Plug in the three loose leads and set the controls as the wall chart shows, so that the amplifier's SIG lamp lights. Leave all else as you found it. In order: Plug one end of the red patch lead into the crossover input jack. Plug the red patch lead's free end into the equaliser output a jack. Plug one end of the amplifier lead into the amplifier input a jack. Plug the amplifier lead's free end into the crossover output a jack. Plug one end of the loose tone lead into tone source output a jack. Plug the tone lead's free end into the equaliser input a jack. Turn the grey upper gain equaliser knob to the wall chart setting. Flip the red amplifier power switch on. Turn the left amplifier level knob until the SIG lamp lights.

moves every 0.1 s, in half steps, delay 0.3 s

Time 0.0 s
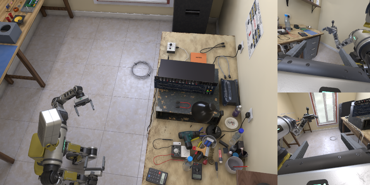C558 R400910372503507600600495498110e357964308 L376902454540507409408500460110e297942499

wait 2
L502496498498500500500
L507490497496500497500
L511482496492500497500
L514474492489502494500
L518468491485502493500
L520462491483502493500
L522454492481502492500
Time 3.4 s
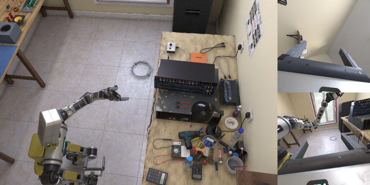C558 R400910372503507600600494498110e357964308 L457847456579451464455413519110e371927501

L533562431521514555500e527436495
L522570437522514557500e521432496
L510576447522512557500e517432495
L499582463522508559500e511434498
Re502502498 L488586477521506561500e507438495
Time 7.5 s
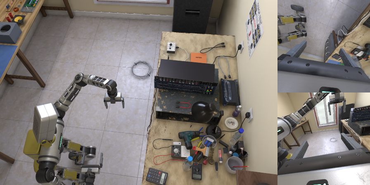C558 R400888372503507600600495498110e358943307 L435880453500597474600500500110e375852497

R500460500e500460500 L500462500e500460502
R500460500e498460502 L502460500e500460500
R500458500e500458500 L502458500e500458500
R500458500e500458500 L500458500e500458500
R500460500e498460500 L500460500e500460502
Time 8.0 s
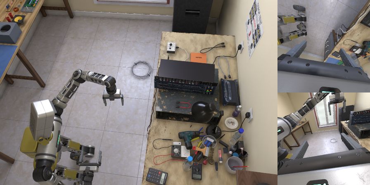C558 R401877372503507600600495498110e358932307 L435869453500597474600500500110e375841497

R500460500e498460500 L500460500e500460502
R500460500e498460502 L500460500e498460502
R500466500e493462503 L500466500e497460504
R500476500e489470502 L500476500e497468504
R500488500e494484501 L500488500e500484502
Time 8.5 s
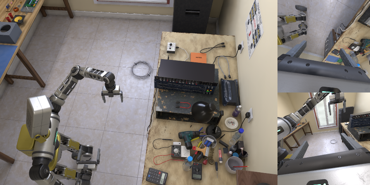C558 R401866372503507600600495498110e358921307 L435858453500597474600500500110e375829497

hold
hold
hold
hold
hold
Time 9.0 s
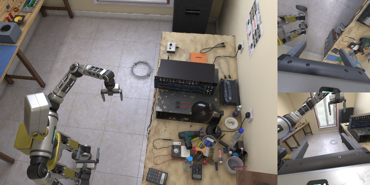C558 R401863372503507600600495498110e357917308 L435855453500597474600500500110e375825498

B500500499
R500500500 B500500495
B500500490
B500500486
B500500481
B500500476
L500500498 B500500471
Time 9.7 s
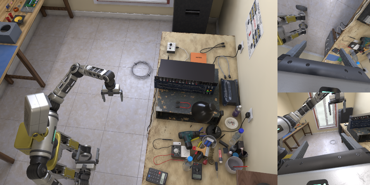C558 R400863370505507600600494496110e354917307 L436855450499597474600500498110e377825496

B500500467
B500500463
B500500458
R500500498 B500500454
B500500450
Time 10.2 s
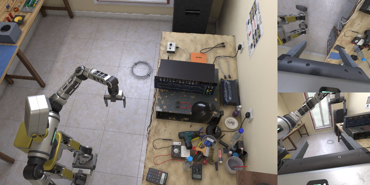C558 R397863361515507599599495485110e345917303 L442855437497597475599500487110e389825488

B500500446
B500500443
B500500439
L500500498 B500500436
B500500433
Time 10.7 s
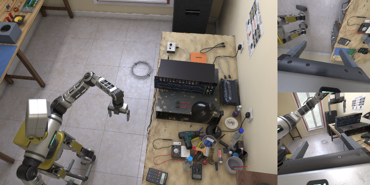C558 R391863347533507594594495467110e327916299 L449855413492597476595500469110e407825472

B500500430
B500500427
B500500424
B500500422
B500500420
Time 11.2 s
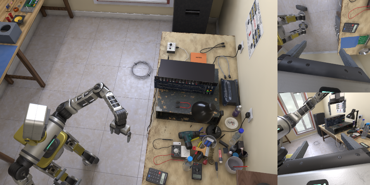C558 R377863329556507583583495444110e303916299 L450855378486597479584500446110e425825446

B500500419
B500500417
B500500416
R498500500 B500500415
B500500414
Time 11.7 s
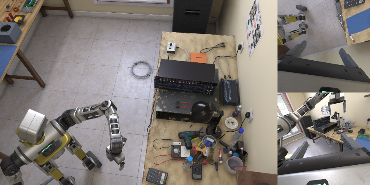C558 R356863314578507562562495422110e276916308 L440855339480597484564500423110e437825411

B500500414
B500500414
B500500414
B500500414
B500500414
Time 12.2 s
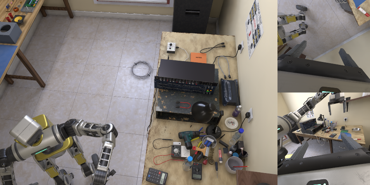C558 R329863305594507534534495406110e251916325 L417855302476597491536500407110e437825371

B500500415
B500500417
B500500419
B500500420
B500500422
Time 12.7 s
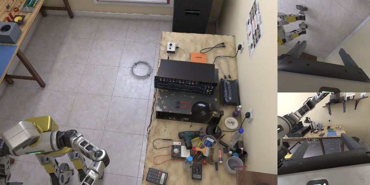C558 R301863306600507502502495400110e234916349 L383855274474597499504500400110e424825333

B500500424
B500500427
R502500500 B500500429
B500500432
B500500435
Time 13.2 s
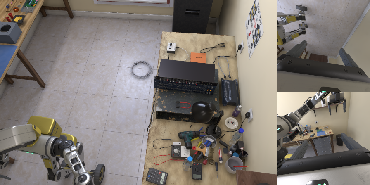C558 R276863314596507472473495404110e225916375 L346855260475597507475500403110e403825304

B500500439
B500500442
B500500445
B500500449
B500500454
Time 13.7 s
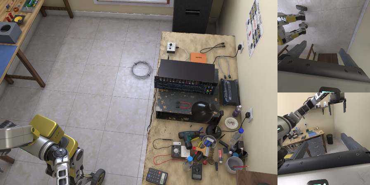C558 R259863326586507449450495414110e224917398 L313855256478597513451500413110e379825286

L502500500 B500500458
B500500462
B500500466
R500500498 B500500470
B500500475
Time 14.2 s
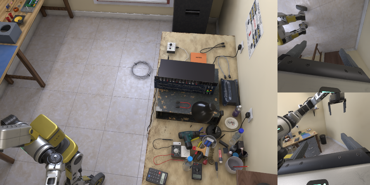C558 R248863338575507435435495424110e227917413 L289855259480597516436500423110e361825277

B500500480
B500500485
L502500498 B500500490
B500500494
hold
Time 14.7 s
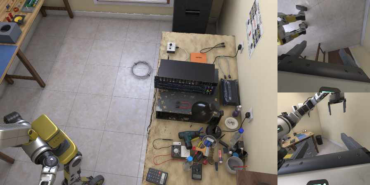C558 R243863344569507428428495431110e229916421 L276855263482597518429500429110e350825273

hold
hold
hold
B496500501
B492500502
B487500503
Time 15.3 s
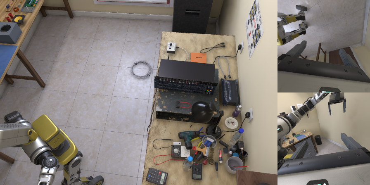C558 R243863345568507427427495432110e230916422 L274855263482597518428500430110e349825273

B482500505
B478500507
B474500508
B470500508
B465500510
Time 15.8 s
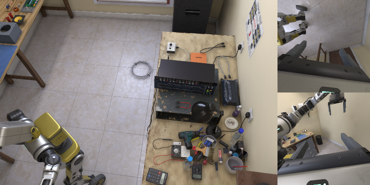C558 R249863350569507428428495431110e235916426 L282855268482597518429500429110e357825279

B461499511
B458499512
B454499513
B451500515
B447499516
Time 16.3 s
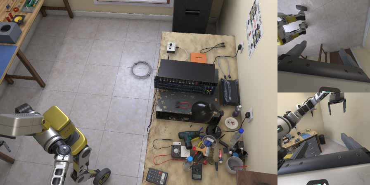C558 R264863361572507430431495428110e247916437 L300855281481597518432500427110e374825295

B444499516
B441499517
B439499518
B436499519
B433499519
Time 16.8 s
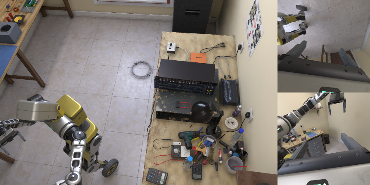C558 R286863379576507435435495424110e265916454 L327855301480597516437500423110e401825320

B431499519
B430499520
B429499521
B427498521
B426498522
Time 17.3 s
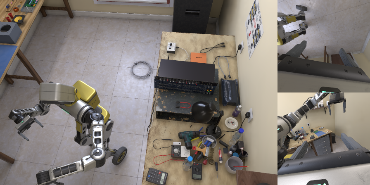C558 R313863404580507441441495420110e286916477 L359855329479597515442500418110e431825353

B426498522
B425499522
B425499521
B425499522
R500500500 B426498522
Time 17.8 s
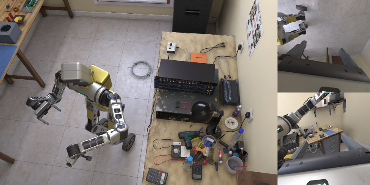C558 R339863433585507447448495415110e306916504 L391855362478597513449500414110e461825392

L500500500 B426498521
B427499521
B428499521
B430499520
B432499520
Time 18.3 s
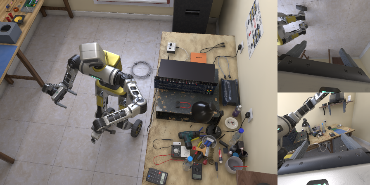C558 R363863465589507455455495411110e325917532 L421855399477597511457500410110e488825434

B434499519
B436498519
B438499518
L498500500 B441499517
B444499516
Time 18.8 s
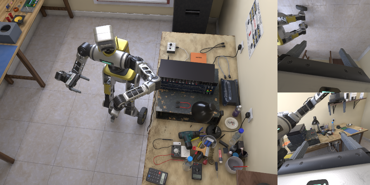C558 R383863495592507461462494408110e340917559 L446855433476597509464500407110e510825473

B448499515
B451499514
B454500513
B458500513
B462500512
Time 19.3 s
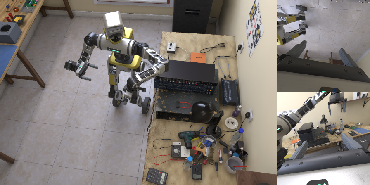C558 R397863521594507467467494406110e350917582 L464855463476597508469500405110e525825507

B466499510
B470500508
B474500507
B478500506
B483500505
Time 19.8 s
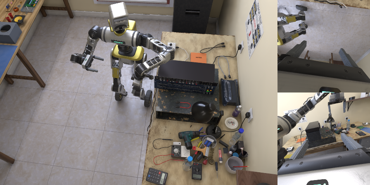C558 R406863538595507471471494404110e356917598 L475855483475597507473500404110e535825530

B487500504
B492500503
B496500501
hold
hold
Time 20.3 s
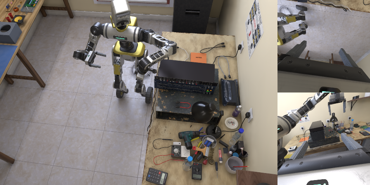C558 R410863546596507473473494404110e359917605 L480855492475597506475500403110e538825540

hold
hold
L502506511500500500460
L508512524500500500460
L522520545500498500460
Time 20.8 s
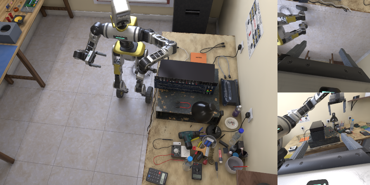C558 R410863546596507473473495404110e359916605 L479855492475597507475500403110e538825540

L538524560500496500460
L560526560500496500476
L578524553500496500500
L591522535500496500500
L599520516502496500500
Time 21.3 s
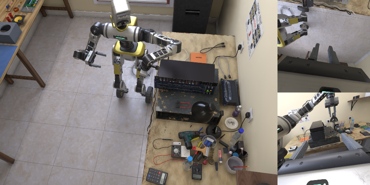C558 R410863546596507473473495404110e359916605 L488860505475597506477500403029e551831548

L602522498502496500500e538528548
L603526482500496500500
L599534471
L594544462500496498500
L586550455
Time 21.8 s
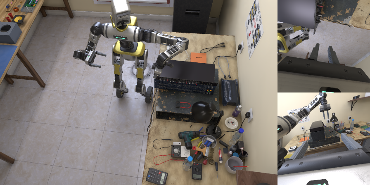C558 R410863546596507473473495404110e359917605 L514866507474596504481499402029e564841562

L578556449500498500500
L571564444500496500500
L565570443
L557576441498498498500
L549580442498498498500e473498457
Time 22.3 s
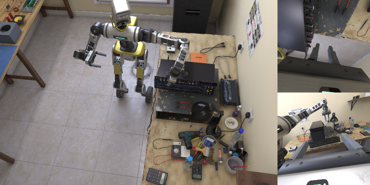C558 R410863546596507473473494404110e359917605 L537881495474596505484500401029e565845562

L541582440
L537582440498498500500
L530580447
L523572451
L513552464
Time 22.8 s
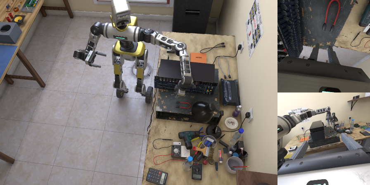C558 R410863546596507473473494404110e359916605 L551902480474597504485500401029e556847549

L506534477
L502516488
hold
hold
hold
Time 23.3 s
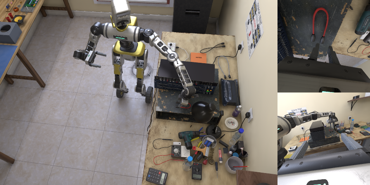C558 R410863546596507473473495404110e359916605 L555915472474597504486500401029e543854537

L500500498
hold
hold
hold
L500504502
L499510504
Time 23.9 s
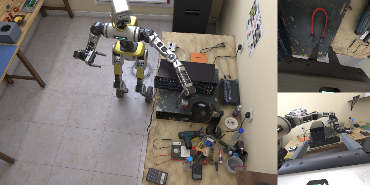C558 R410863546596507473473495404110e359916605 L555915472474597504486500401029e543855537

L501520506
L499530508500502500500
L497534508
L497534508500502500500
L495532505
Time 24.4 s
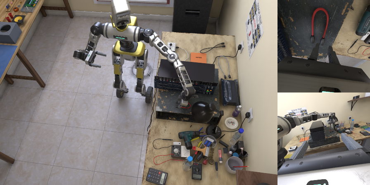C558 R410863546596507473473495404110e359916605 L555919473474597504485500401029e545856538

L493528503
L494524501
L496520501
L496514499
L498508500
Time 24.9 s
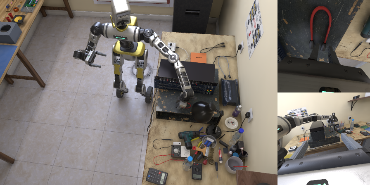C558 R410863546596507473473495404110e359916605 L553927474474597504484500401029e546859539

hold
hold
L500500500500500500471
hold
hold
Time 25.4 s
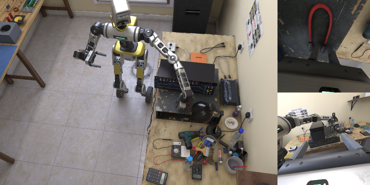C558 R410863546596507473473494404110e359916605 L553929474474597504484500401029e546860539

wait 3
L500488500
L498472500500498500500
L494446501500494500500
Re500500500 L489424502500490500500e525454519
L484408501500484500500
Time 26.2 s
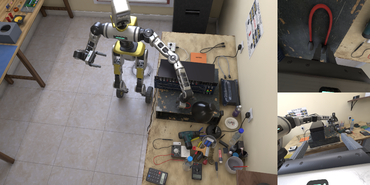C558 R410863546596507473473495404110e359916605 L553926474475597504485500401016e547859540

L478400500502478500500
L471396501502472500500
L465398502500470500500
L457400502500470502500e512462523
L453404504500468502500
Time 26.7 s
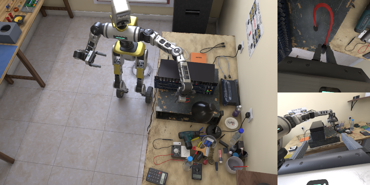C558 R410863546596507473473495404110e359916605 L548902474475597500502500400016e554847546

L448410505502466500500
L446416504502466500500
L444416506500464500500
L441414510500460500500
L443414514502458500500e491464506
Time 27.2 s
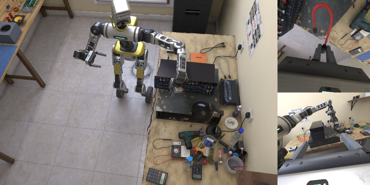C558 R410863546596507473473495404110e359917605 L535876475476597492532500405016e556838550

L448416517502458502500e489460504
L460420519500462502500
L472430519500468500500
L483450515502478500500
L492468509502488500500
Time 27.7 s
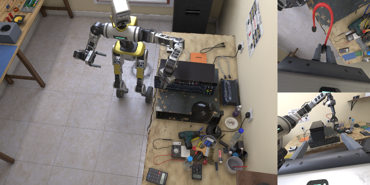C558 R410863546596507473473494404110e359916605 L521853479480597483565500424016e553829551

L497484504
hold
hold
hold
hold
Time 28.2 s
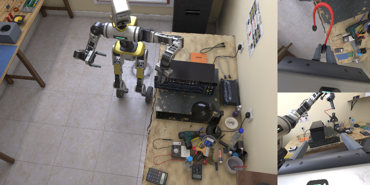C558 R410863546596507473473495404110e359916605 L518845482482597482573500431016e552826551

hold
hold
hold
B500500505
B500500514
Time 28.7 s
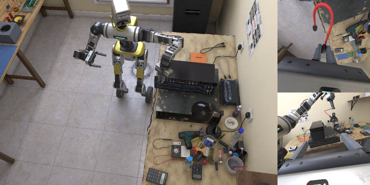C558 R410863546596507473473495404110e359916605 L518845482482597482573500431016e552826551

B499500524
L502500500 B499500534
R502500500 L504500503 B499500542
L502500502500498500500 B498500550
B498500557
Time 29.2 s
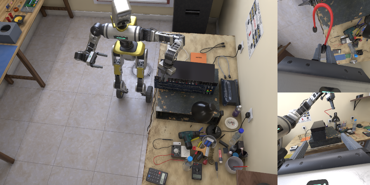C558 R415863544598507479479495402110e360916599 L528845487483597481577500436016e556826558

L502498502 B498500563
B498500569
B497500573
B497500577
B497500579
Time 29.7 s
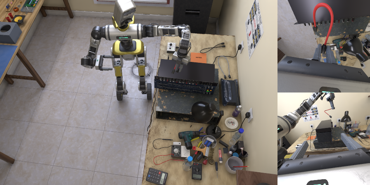C558 R434863539600507501502495400110e368916581 L556845509488597477590500456016e569826585

R500500500 B497499581
L500500500 B497499581
B498500580
B498500577
B497500574
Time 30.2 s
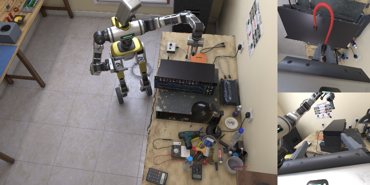C558 R460863540595507531532495405110e384916560 L586845548496597475599500484016e574826624

B497500570
B498500564
B498500558
B498500551
B499500543
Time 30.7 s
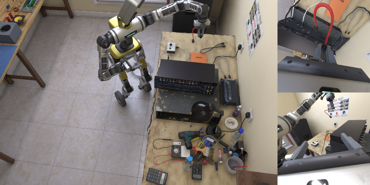C558 R482863548583507556556494417110e404916547 L601845590503597474599500512016e570826660

L500500498 B499500535
L501500496 B499500526
B499500516
R498500500 L498498498 B500500507
R498500498
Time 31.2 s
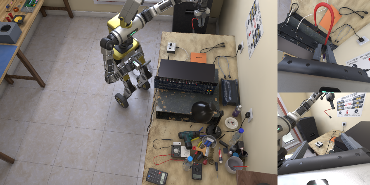C558 R493863555573507568568495427110e417916541 L605845614506597475596500527016e563826678

hold
hold
hold
hold
hold
